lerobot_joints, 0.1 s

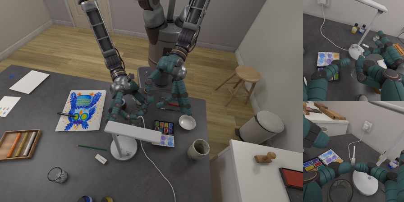R joints 52 46 27 109 125 36 -118, 862 -376 150, 91 29 -30, 38 -88 30, 5, tips 0 -19 208, 37 148 220, 0 14 210, -37 148 219. L joints -38 50 -15 106 -15 -23 116, 815 -279 219, 65 -53 -54, -41 -85 33, 20, tips 0 26 232, 37 -164 207, 0 -22 235, -37 -164 207. Torso joints 20. Camera 1228 -407 756, -60 15 -78, 17 98 6
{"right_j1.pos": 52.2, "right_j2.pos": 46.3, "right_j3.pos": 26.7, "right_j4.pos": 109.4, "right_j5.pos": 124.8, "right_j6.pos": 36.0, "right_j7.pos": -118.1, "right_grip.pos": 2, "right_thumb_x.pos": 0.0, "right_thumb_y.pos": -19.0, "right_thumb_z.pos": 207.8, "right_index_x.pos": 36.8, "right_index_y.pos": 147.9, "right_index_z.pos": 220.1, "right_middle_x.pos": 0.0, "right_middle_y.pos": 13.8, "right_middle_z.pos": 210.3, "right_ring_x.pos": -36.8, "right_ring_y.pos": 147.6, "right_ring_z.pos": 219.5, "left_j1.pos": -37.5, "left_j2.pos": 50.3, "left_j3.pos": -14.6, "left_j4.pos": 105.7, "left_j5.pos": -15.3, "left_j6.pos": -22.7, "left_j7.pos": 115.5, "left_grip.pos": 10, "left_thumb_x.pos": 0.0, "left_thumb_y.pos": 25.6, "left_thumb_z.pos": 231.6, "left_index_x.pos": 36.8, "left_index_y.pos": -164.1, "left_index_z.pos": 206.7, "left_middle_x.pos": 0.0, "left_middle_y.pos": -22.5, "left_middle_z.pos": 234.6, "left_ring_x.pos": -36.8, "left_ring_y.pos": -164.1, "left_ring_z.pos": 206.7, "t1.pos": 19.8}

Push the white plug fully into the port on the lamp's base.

{"right_j1.pos": 50.9, "right_j2.pos": 50.5, "right_j3.pos": 26.2, "right_j4.pos": 110.2, "right_j5.pos": 130.1, "right_j6.pos": 44.5, "right_j7.pos": -125.6, "right_grip.pos": 0, "right_thumb_x.pos": 0.0, "right_thumb_y.pos": -16.6, "right_thumb_z.pos": 206.1, "right_index_x.pos": 36.9, "right_index_y.pos": 153.9, "right_index_z.pos": 215.3, "right_middle_x.pos": 0.0, "right_middle_y.pos": 9.2, "right_middle_z.pos": 207.8, "right_ring_x.pos": -36.9, "right_ring_y.pos": 147.5, "right_ring_z.pos": 219.5, "left_j1.pos": -36.8, "left_j2.pos": 53.6, "left_j3.pos": -14.1, "left_j4.pos": 101.4, "left_j5.pos": -15.9, "left_j6.pos": -22.2, "left_j7.pos": 116.4, "left_grip.pos": 10, "left_thumb_x.pos": 0.0, "left_thumb_y.pos": 25.7, "left_thumb_z.pos": 231.6, "left_index_x.pos": 36.9, "left_index_y.pos": -163.7, "left_index_z.pos": 206.7, "left_middle_x.pos": 0.0, "left_middle_y.pos": -22.8, "left_middle_z.pos": 234.7, "left_ring_x.pos": -36.9, "left_ring_y.pos": -163.7, "left_ring_z.pos": 206.7, "t1.pos": 19.0}
